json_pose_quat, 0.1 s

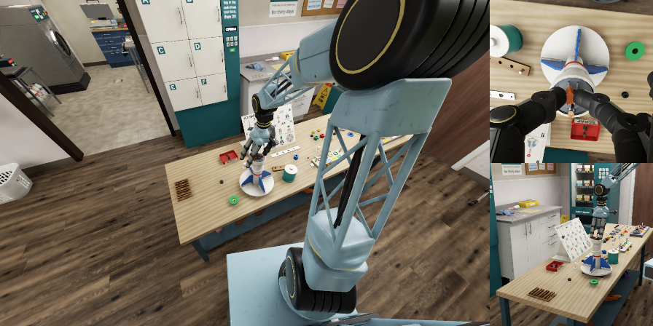R 602 17 294, 1 -4 -100, -34 94 -4, 5, tips 0 -17 175, 30 99 175, 0 11 177, -30 99 175. Base. Camera 19 191 876, 67 -10 -74, -14 -99 0
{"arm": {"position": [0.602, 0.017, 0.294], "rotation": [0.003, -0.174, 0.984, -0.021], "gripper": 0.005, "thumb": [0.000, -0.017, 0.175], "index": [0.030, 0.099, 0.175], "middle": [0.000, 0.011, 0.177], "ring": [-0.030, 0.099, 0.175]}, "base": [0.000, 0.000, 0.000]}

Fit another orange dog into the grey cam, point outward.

{"arm": {"position": [0.601, 0.021, 0.278], "rotation": [0.013, -0.165, 0.983, -0.073], "gripper": 0.000, "thumb": [0.000, -0.011, 0.173], "middle": [0.000, 0.001, 0.173]}}
